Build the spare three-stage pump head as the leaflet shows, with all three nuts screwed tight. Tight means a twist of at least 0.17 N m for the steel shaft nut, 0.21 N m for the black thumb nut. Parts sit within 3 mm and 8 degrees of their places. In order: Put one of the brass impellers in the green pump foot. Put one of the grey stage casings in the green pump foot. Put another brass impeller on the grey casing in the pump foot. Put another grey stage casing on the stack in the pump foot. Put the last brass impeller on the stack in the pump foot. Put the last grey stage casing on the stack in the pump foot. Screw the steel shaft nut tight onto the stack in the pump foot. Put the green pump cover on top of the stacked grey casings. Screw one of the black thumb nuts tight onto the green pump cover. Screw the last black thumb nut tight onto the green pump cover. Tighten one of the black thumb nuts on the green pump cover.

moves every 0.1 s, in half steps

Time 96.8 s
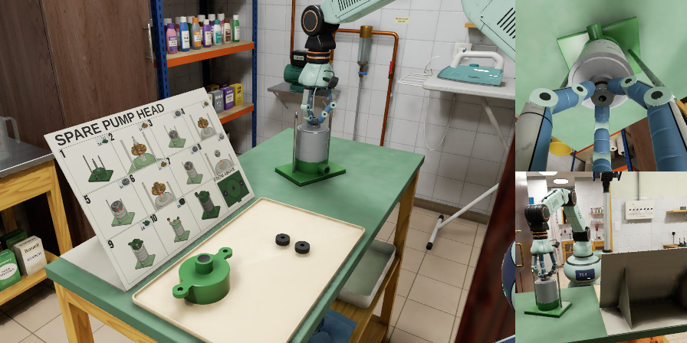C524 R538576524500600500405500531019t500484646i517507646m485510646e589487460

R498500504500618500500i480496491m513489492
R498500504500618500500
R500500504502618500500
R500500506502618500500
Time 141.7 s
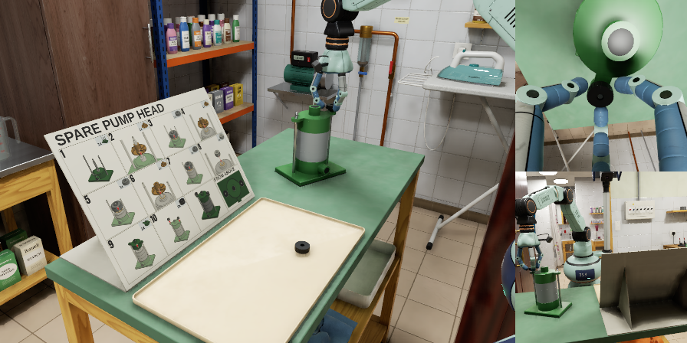C524 R551569532499600500458500591035t500475646i522513647m478513647e596483462

R500500500500386500500
R500500500500384500500
R500500500500384500500t500499501
R500500500500384500500
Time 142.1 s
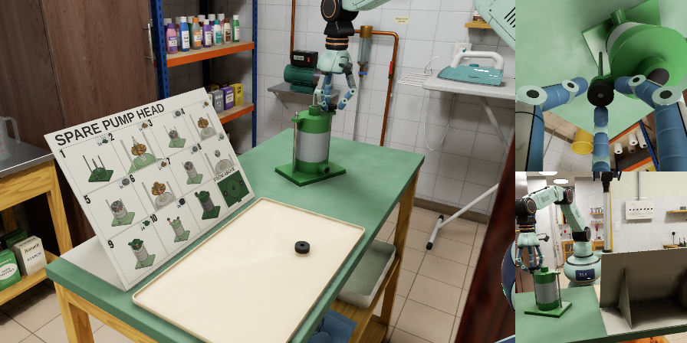C524 R551569532499600500403500524035t500474647i522513647m478513647e596484462

R500500500498382500500
R500500500498384500500
R500502500500386500500
R500500500500384500500
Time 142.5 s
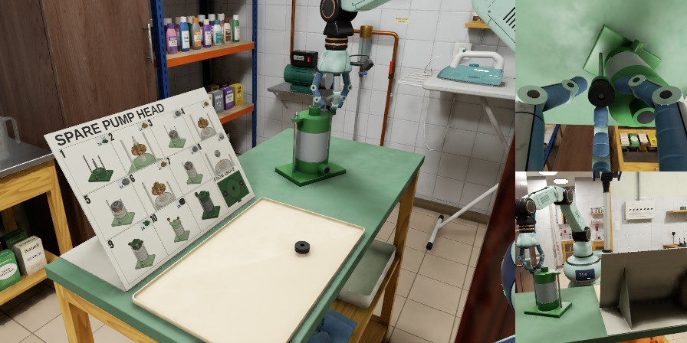C524 R551569532500600499420500440036t500474647i522513647m478513647e596484462

R500500500500384502500
R500500500500384502500
R500500500500384500500
R500500500500382500500
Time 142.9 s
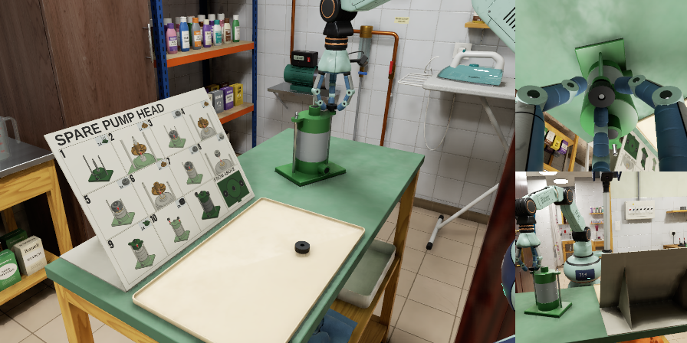C524 R551569532501600499496500400036t500474647i522513647m478513647e596484462

R500500500500392502500
R500500500500432502500
R500500500500478500500
hold
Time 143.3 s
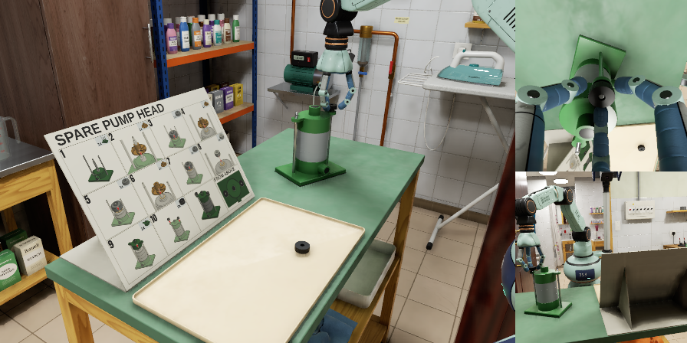C524 R551569532501600500537499407036t500474647i522513647m478513646e596484462

hold
R500500500500502500500t500506500i491495500m509495500
R500500500500506500500
R500500500500512500500t500506500i496497500m505498500
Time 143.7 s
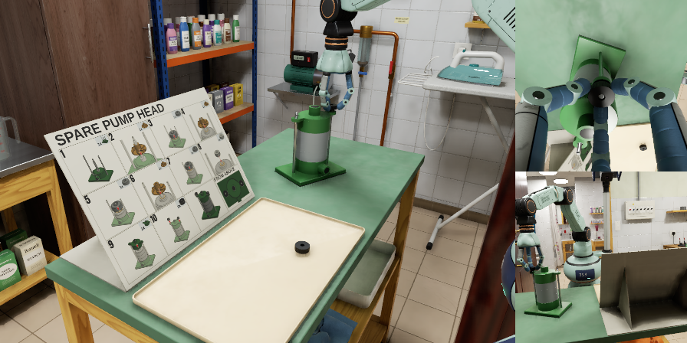C524 R551569532501600500534499406026t500478647i518510648m482510648e596484462

R500500500500524500500t500506499i500500499m500500499
R500500502500560500500t500504498i494497497m506497497
R500500500500598500500t500508496i486494494m512492494
R500500500502614498500t500512494i480490490m518488490
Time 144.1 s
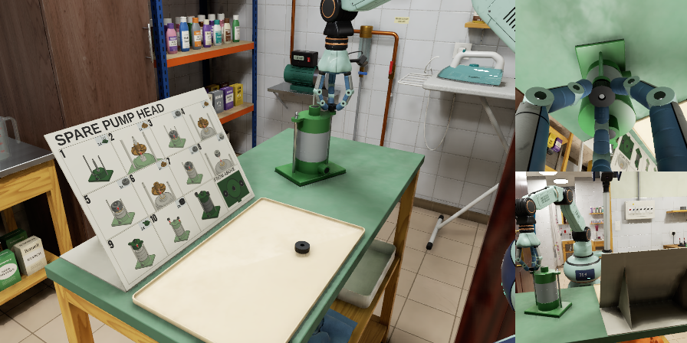C524 R551569532500600499491499400025t500480647i519510647m483511647e596484462

R500500500500618498500t500513494i479490490m518488490
R498500500500618500500i480491490
R500500500500616500500
R500500500500616500500i480492490m517489491
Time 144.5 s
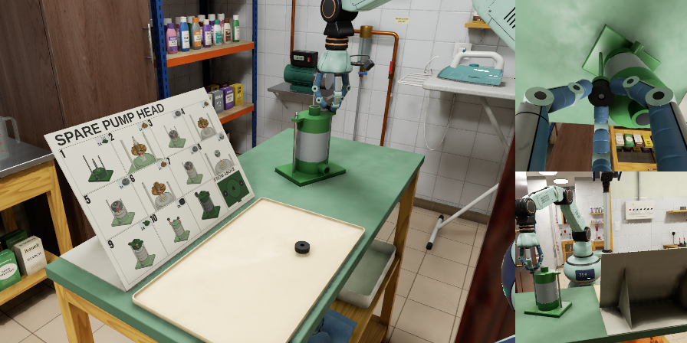C524 R551569532500600499411500455023t500480646i518509647m483510647e596484462

R500500500500616498500
R500500500500616498500
R498500500500618500500
R498500500500618500500
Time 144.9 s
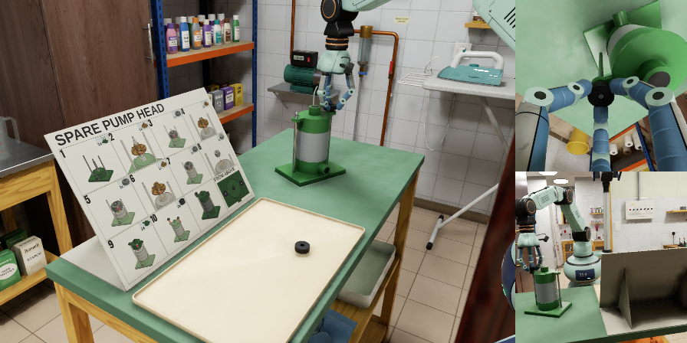C524 R551569532500600500409500541023t500480646i518509647m483509647e596484462

R500500500500616500500
R500500500500616500500
R498500502500616500500
R498500502500616498500
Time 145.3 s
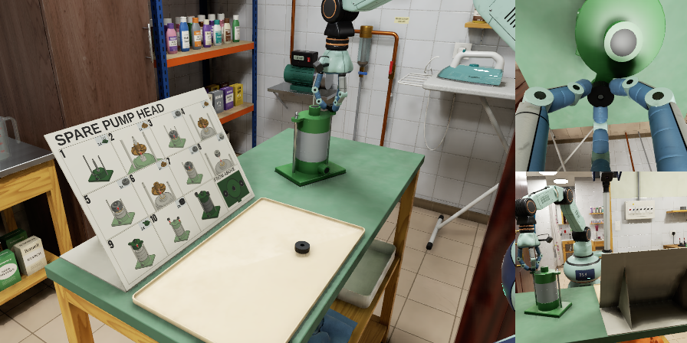C524 R551569532499600500475500597023t500480647i517509647m483509647e596484462

R500500500500616498500
R500500500500618500500
R500500500500618500500
R500500500500616500500i481493491
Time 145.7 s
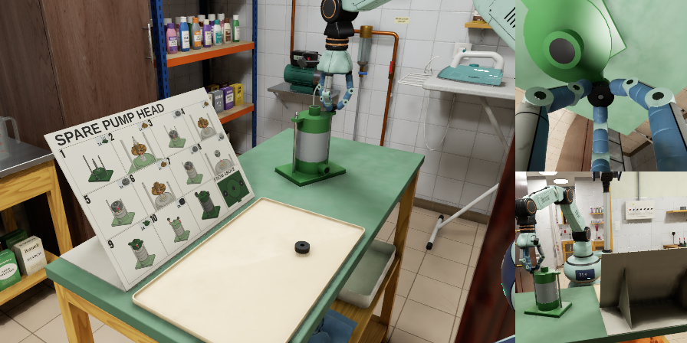C524 R551569532500600500559500581023t500480646i517509647m482509647e596484462

R498500500502618500500
R498500500500618498500
R500500500500618500500m519491490
R500500502500616500500
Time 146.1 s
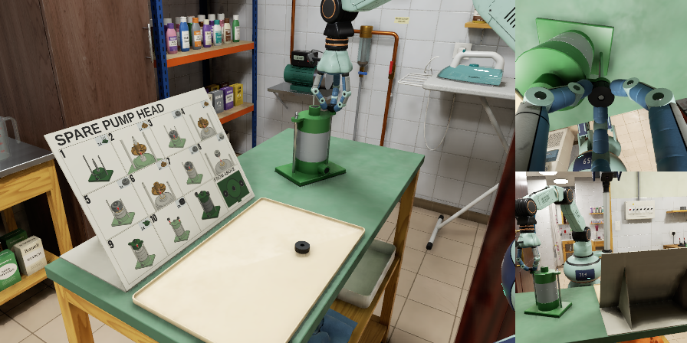C524 R551569532500600500599500515023t500481646i517510647m482509647e596484462

R500500500500616500500
R500500500500618498500
R500500500500610498500
R500500500500568500500
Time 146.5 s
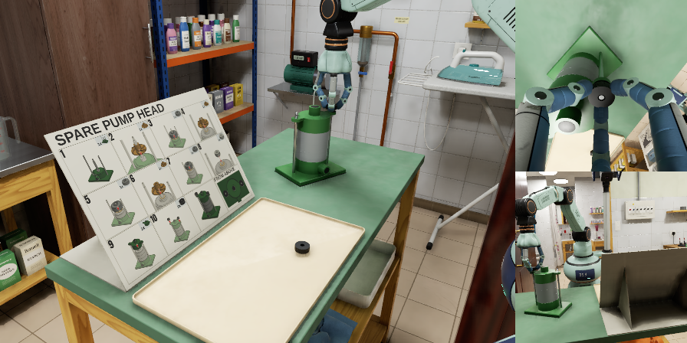C524 R551570532501600500571500430023t500481646i517510647m483510647e596484462

hold
hold
hold
R500500500500498500500t500506498i490496496m510495496
R500498500500494500500t500499500i499500500m501500500
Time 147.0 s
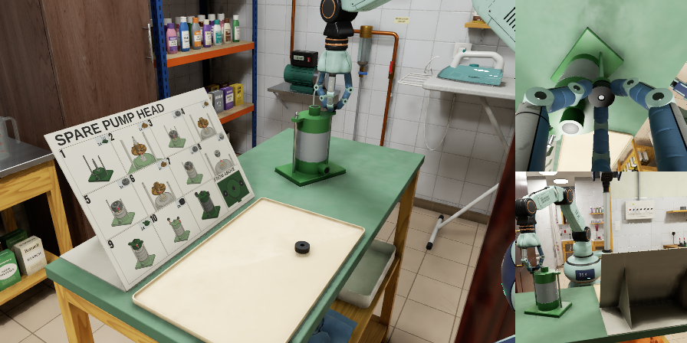C524 R551569532500600500569500428024t500481646i517510647m483510647e596484462

R500498500500486500500t500498500i502501500m498501500
R498498500500472500500t500496500i503502500m497502500
R498500500500436500500t500495499i505503499m495503499
R500500500500402500500t500496500i505502499m496503499
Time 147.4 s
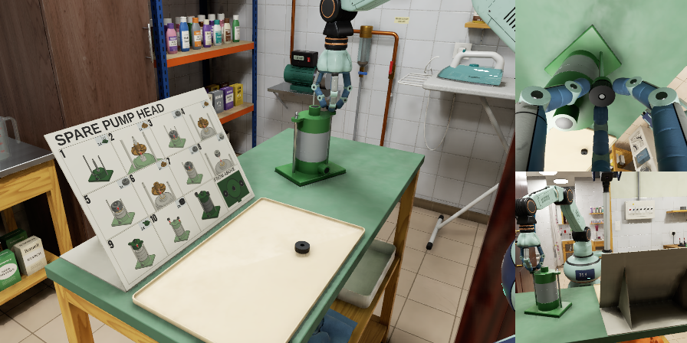C524 R551569532501600500586500449031t500476646i520512647m479512647e596484462

R500500500500388500500i503501499m498502499
R500500500500384502500i501500500
R500500500500384502500
R502500500500384502500
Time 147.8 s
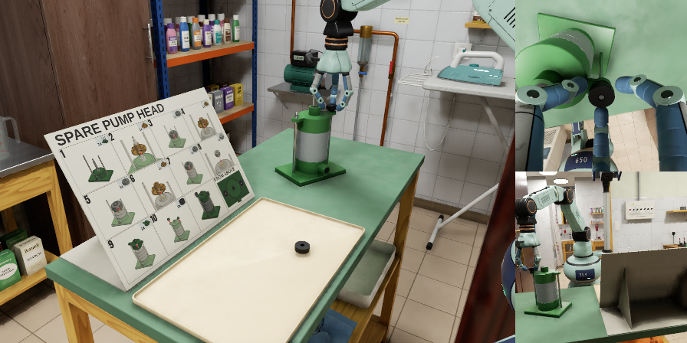C524 R551569532500600500598500522037t500474647i523513647m477513646e596484462

R500500500500382500500
R500500500500382500500
R500500500500382500500
R500500500500382500500
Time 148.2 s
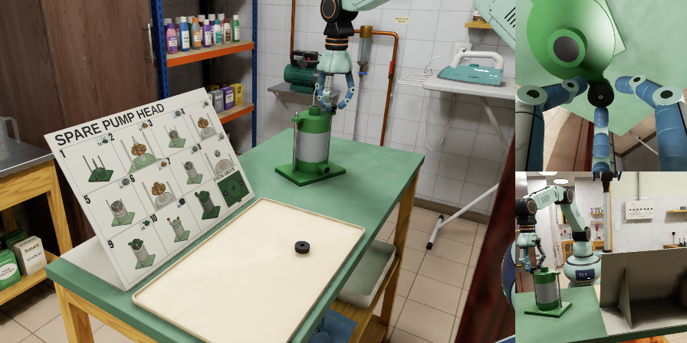C524 R551569532500600501533499594037t500474647i523513647m477514646e596483461

R500500500498386500500
R500500500498384500500
R500500502500384502500
R500500500500384502500
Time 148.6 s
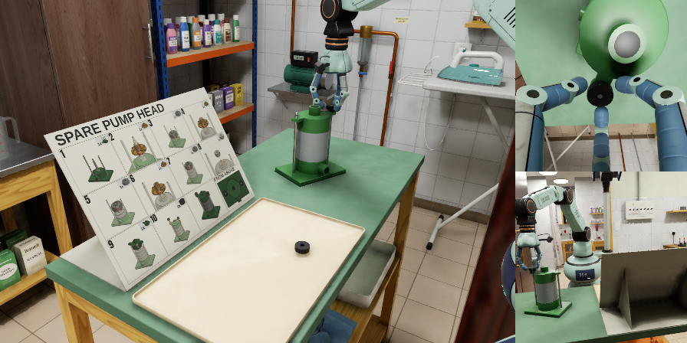C524 R551569532499600500448500586037t500474647i523513647m477514646e596484462

R500500500500384500500
R500500500500382500500
R500500500500384500500
R500500500500384500500
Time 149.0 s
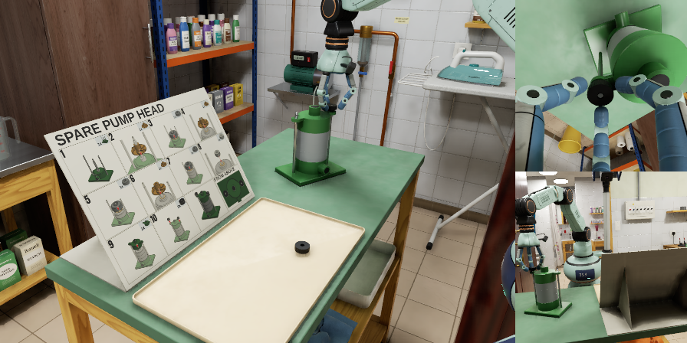C524 R551569532499600500401500513037t500474647i523513647m477514646e596484462

R500500500500384500500
R500500500500382500500
R500500500500384500500
R500500500500384500500
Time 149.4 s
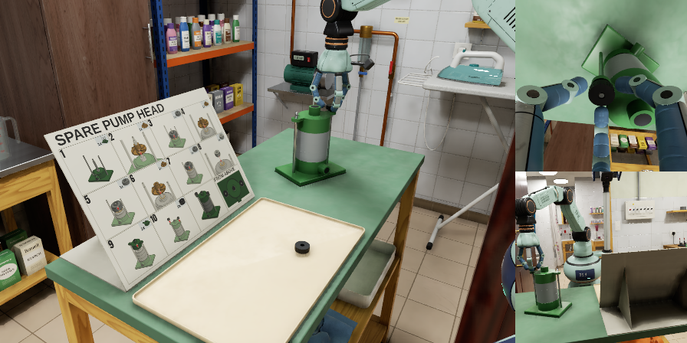C524 R551569532500600500427500432037t500474647i523513647m477514646e596484462

R500500500500382500500
R500500500500384500500
R500500500500384500500
R500500500500390502500
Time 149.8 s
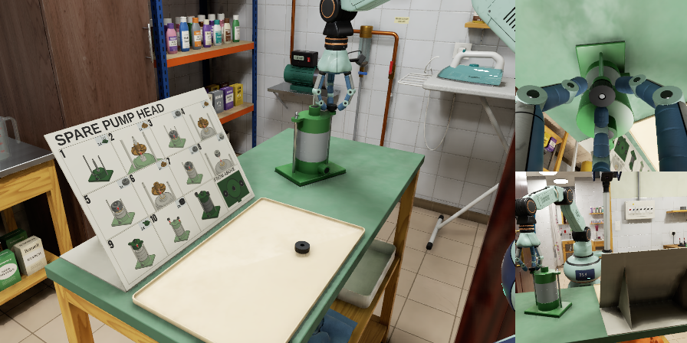C524 R551569532501600500507500400036t500474647i523513647m477513646e596484462

R500500500500434502500
R500500500500478500500
hold
hold
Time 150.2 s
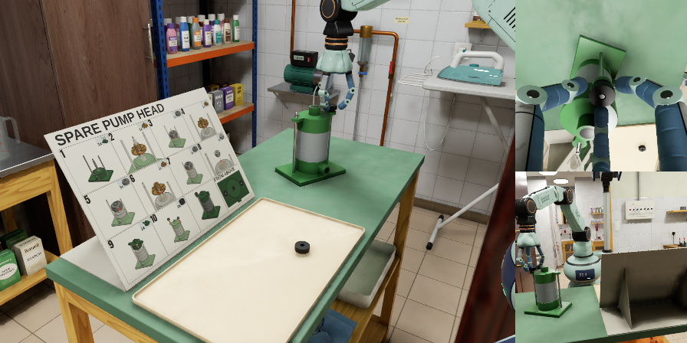C524 R551569532500600500536500407036t500474647i523513647m477513646e596484462

R500502500500502500500t500510500i490494500m509494500
R500502498500506500500t500503499i495497498m503498499
R500502498500512500500t500504500i496498500m503498500
R500500500500524500500t500502499i496498498m502499499
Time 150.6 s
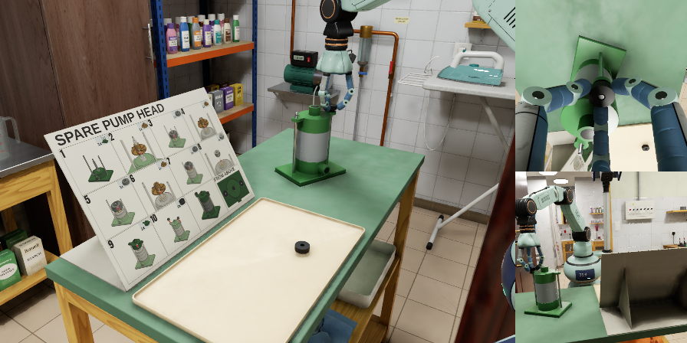C524 R551569532500600500533500406027t500478647i519511647m481511646e596484462

R500500500500562500500t500508497i490495496m509495496
R500500500500598500500t500510496i486493494m512493495
R500500500500614500500t500510496m512492494
R500500500500616498500t500511496i484493493m513492494
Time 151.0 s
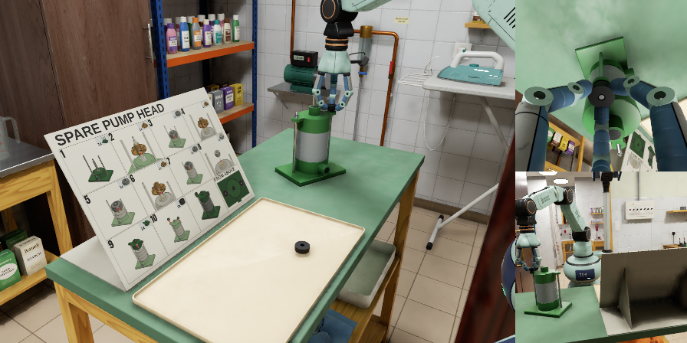C524 R551570532500600500479500402024t500480646i518509646m483511646e596484462

R498498500500618498500t500512495i483492492m514491493
R498500500500618500500i482492491m515490492
R500500500500618500500t500513494
R500500500500618500500m514491493
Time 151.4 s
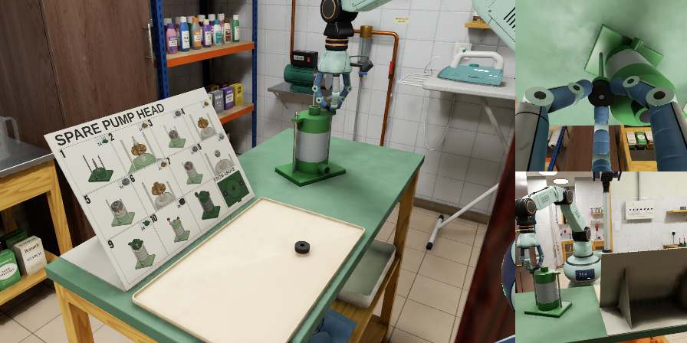C524 R551570532500600500406500465023t500480646i518509646m483510646e596484462

R498500500500616500500
R498500500500618500500
R498500500500616500500
R498500500500618500500
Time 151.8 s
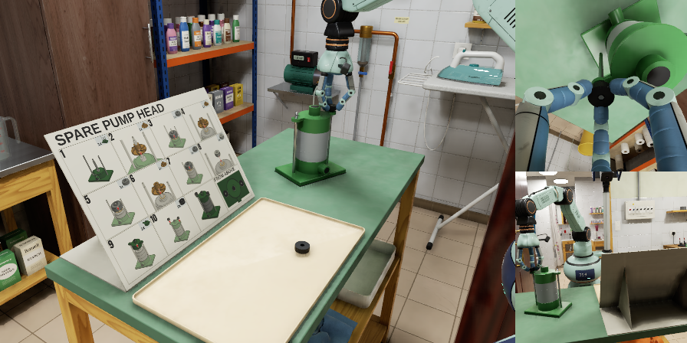C524 R551570532500600500409500541023t500480646i518509646m483510646e596484462

R498500500500618500500
R498500502500618498500
R500500502500618498500
R500500500500616500500
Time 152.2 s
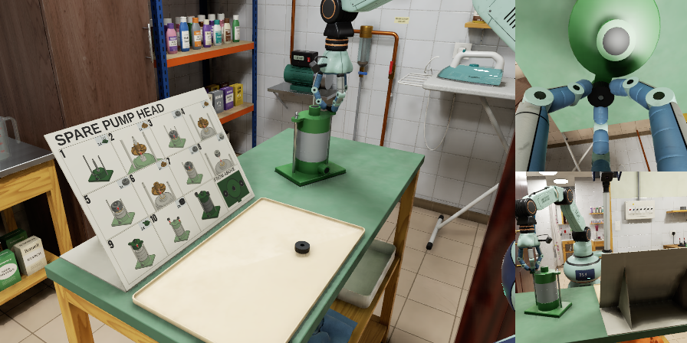C524 R551570532500600500486500599023t500480646i517509646m482510646e596484462

R500500500502616500500
R500500502500618500500
R500500500500618500500
R500500500500618500500
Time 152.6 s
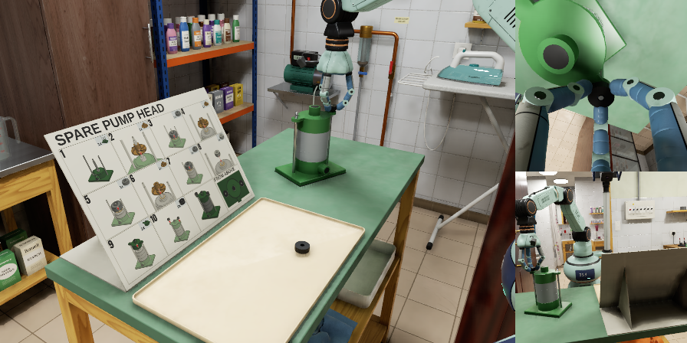C524 R551570532500600500560500580023t500480646i517509646m482510646e596484462

R500500500500616498500
R500500500500616498500
R500500500502618500500
R500500500502618500500
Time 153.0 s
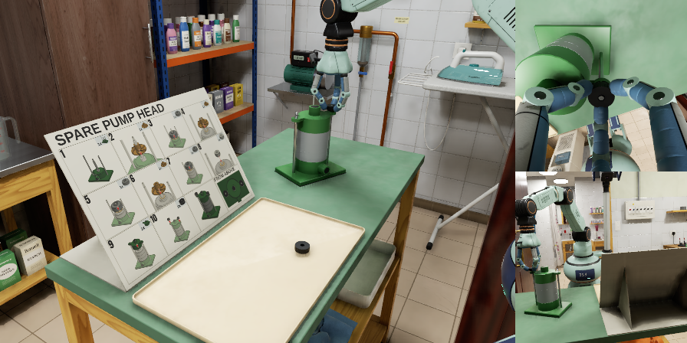C524 R551570532500600500600500493023t500481646i517509646m482510646e596484462

R500500500500618500500
R500500500500608500500
R500500500500566498500
R498500500500524498500
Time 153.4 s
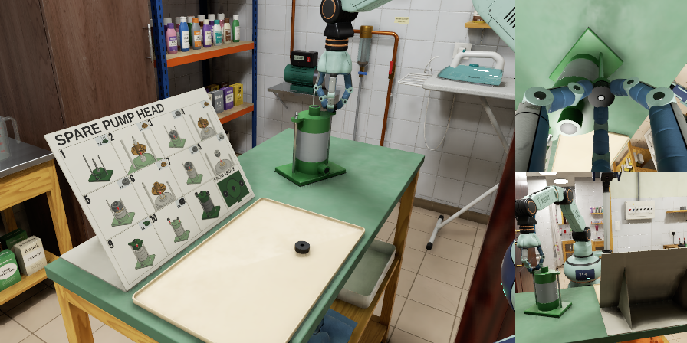C524 R551570532501600500569500428023t500481646i517509646m482510646e596484462

R498500500500504500500t500511495i486494493m513492493
Rt500508497i488495495m510493495
Rt500506498i490496496m508494496
R500498500500496500500t500502499i496498499m503498499
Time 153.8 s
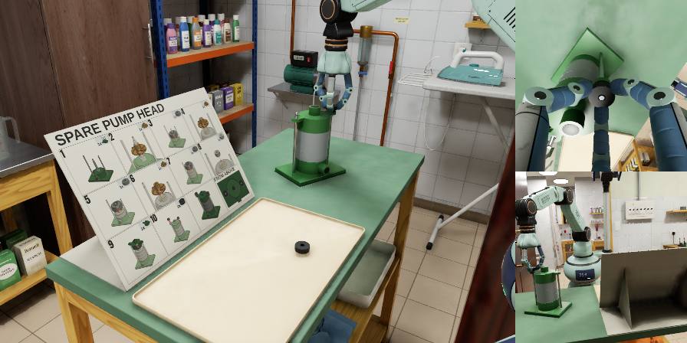C524 R551570532501600500568500427024t500481646i518510647m483510646e596484462

R500498500500494500500t500499500i501500500m499500500
R500498500500486500500t500497500i502501500m498502500
R500496500500472500500t500496500i503502500m497502500
R500498500500436500500i503501499
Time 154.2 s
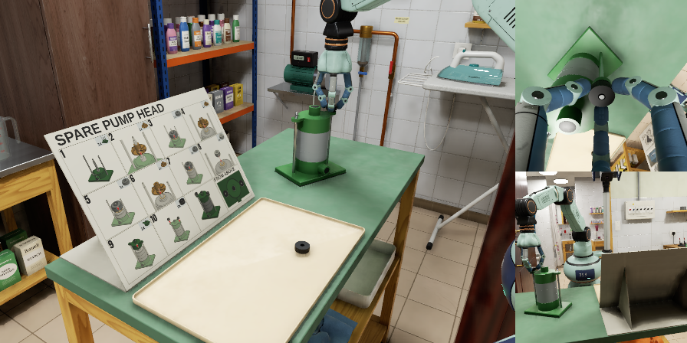C524 R551569532501600500577500436030t500478646i520511647m480512646e596484462

R500500500500402500500
R500500500500386500500t500499500i502501500m499501500
R500500500500382502500t500499500i501501500m499500500
R500500500498382502500t500499500m499500500
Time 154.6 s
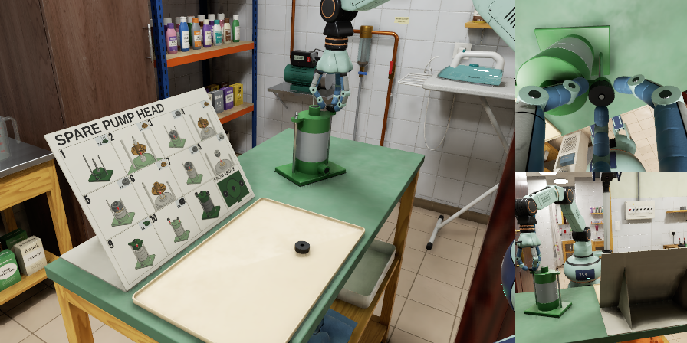C524 R551569532500600501599500512034t500475647i522512647m479513647e596483461

R500500500500384500500t500499500
R500500500500384500500
R500500500500382500500
R500500500500384500500
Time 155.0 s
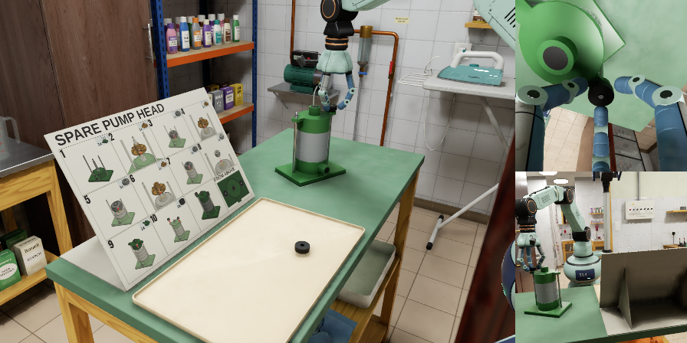C524 R551569532500600501553499585035t500474647i523513646m478513647e596483461

R500500500500384500500
R500500500498384502500
R500500500498384500500
R500500502500384500500
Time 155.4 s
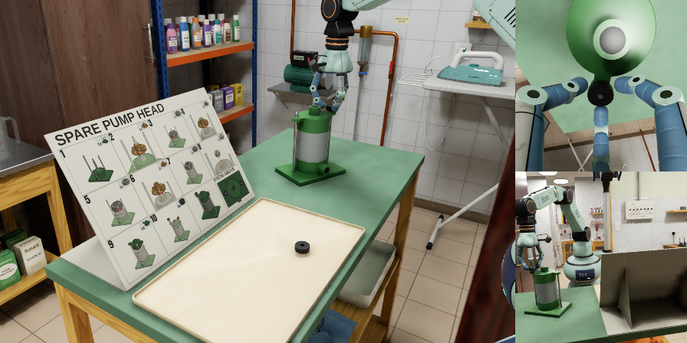C524 R551569532499600500479500598035t500474647i523513646m478513647e596484462

R500500500500382500500
R500500500500382500500
R500500500500384500500
R500500500498384500500
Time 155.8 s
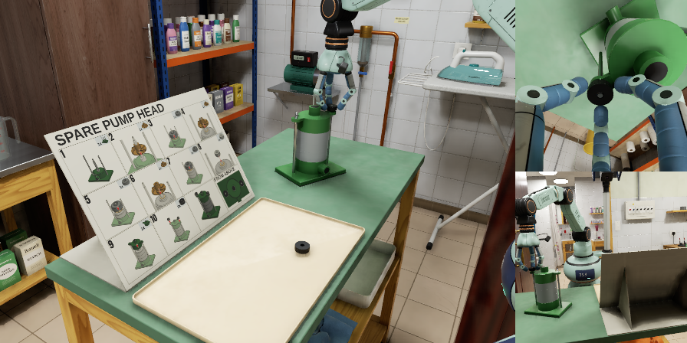C524 R551569532500600500407500536035t500474647i523513646m478513647e596484462

R500500500498382500500
R500500500500384502500
R500500500500384502500
R500500500500384500500
